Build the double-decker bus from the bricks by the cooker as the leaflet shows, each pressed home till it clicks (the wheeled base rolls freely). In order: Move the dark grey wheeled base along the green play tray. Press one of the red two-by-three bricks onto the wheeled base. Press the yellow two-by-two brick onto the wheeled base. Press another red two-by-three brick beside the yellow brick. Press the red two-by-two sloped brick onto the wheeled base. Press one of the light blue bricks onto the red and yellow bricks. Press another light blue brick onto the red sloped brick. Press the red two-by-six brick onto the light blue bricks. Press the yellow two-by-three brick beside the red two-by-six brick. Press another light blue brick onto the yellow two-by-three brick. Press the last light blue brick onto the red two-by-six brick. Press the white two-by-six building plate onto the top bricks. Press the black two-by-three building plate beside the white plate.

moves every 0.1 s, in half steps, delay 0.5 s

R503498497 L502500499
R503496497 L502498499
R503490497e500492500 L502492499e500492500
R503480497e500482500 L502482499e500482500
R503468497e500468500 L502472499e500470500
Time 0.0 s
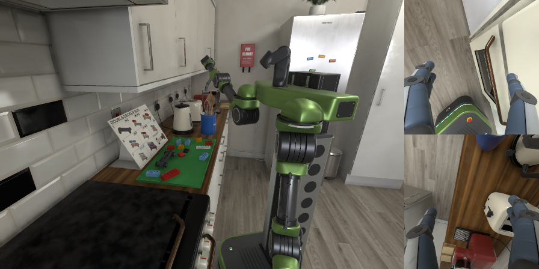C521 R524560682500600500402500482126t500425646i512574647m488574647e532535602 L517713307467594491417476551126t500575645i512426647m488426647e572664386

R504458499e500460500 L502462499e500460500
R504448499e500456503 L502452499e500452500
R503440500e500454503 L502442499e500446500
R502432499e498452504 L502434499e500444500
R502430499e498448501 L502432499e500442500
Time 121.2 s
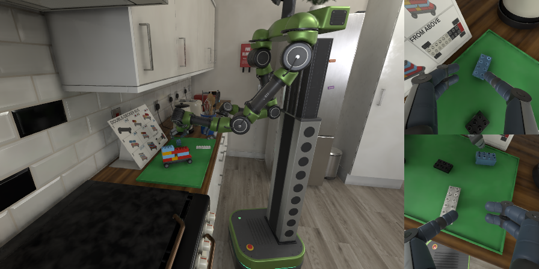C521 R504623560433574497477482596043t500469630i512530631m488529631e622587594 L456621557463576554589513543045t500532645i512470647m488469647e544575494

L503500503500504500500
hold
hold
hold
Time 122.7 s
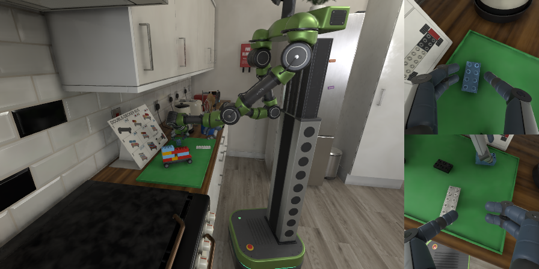C521 R504623561433574497477482596043t500469630i512530631m488529631e622587594 L457628565474576559596512526045t500532645i512470647m488469647e535566499

Lt500496500i500504500m500505500
Lt500488500i500512500m500512500
Lt500488500i500512500m500512500
Lt500497499i500503499m500503499
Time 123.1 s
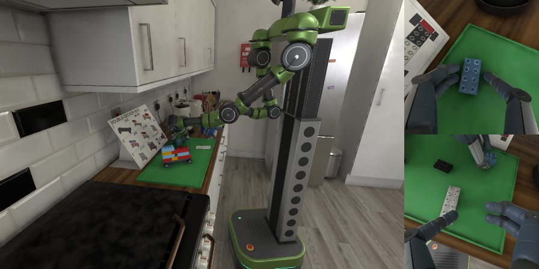C521 R504623561433574497477482596043t500469630i512530631m488529631e622587594 L457632565474576559596512526045t500532645i512470647m488469647e534565500

Lt500488495i500508497m500510496
Lt500477490i500516494m500519493
Lt500472487i500521492m500523491
Li500521492m500524491
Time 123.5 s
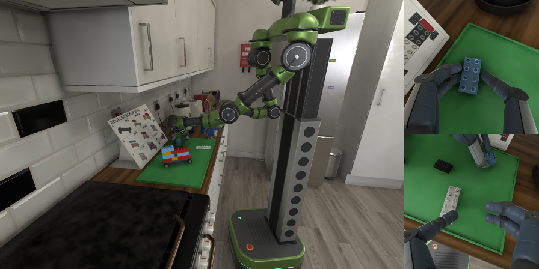C521 R504623561433574497477482596043t500469630i512530631m488529631e622587594 L457632565474576559596512526027t500523646i512479647m488477647e534565500

Li500521492
L502500499m500525491
hold
hold
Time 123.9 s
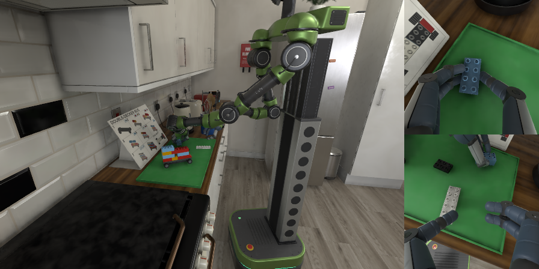C521 R504623561433574497477482596043t500469630i512530631m488529631e622587594 L457632565474576559596512526024t500520644i512480646m488478646e534565500

hold
hold
L503494495500496500500
L505490488500492500500
